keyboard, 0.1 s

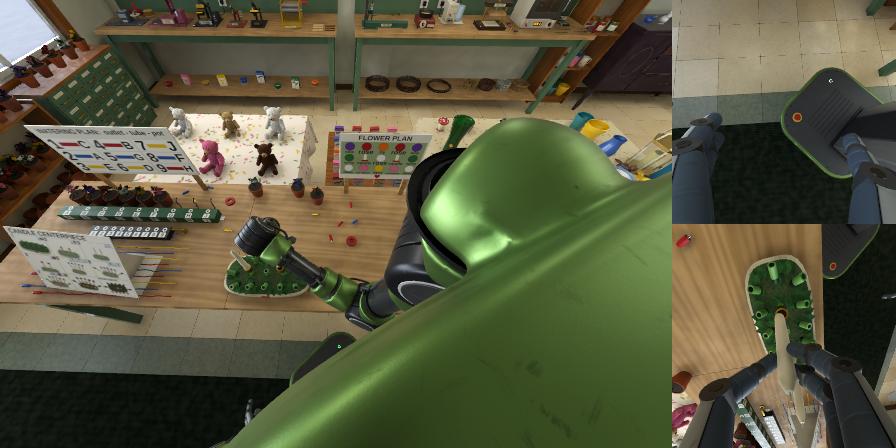R -223 691 328, -18 98 0, -13 -3 -99, 4, tips 0 -13 144, 12 11 147, -12 4 146. L -260 1106 -150, 5 89 45, 98 3 -17, 126, tips 0 75 145, 12 -74 147, -12 -74 147. Base. Head -42 57. Camera 1811, 0 85 53, 100 0 0

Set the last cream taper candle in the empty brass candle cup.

R> w1 k1 x4
